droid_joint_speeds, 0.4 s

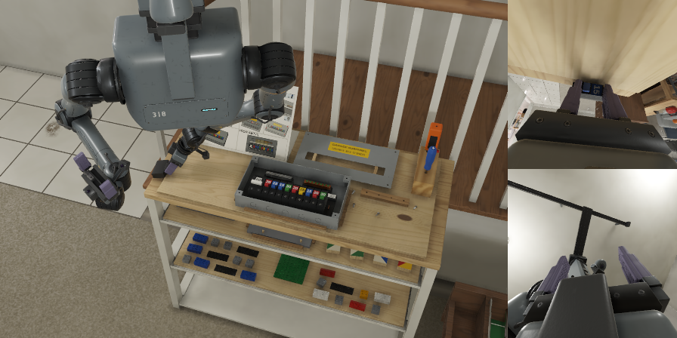R joints -43 23 -21 131 44 72 143, 240 -246 582, 38 0 92, 73 61 -31, 94. L joints -33 6 -92 58 24 -18 -39, -290 -115 37, -12 -50 -85, 96 -29 3, 39. Torso joints 715. Base. Camera 1285 81 1625, -69 5 -72, 11 99 -3

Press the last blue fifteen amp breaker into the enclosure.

[0.00, 0.00, 0.00, 0.00, 0.00, 0.00, 0.01, 0.00, -0.14, 0.35, -0.14, 0.89, 0.36, -0.43, -0.29, 0.69, 0.002, 0.000, 0.000, 0.000]
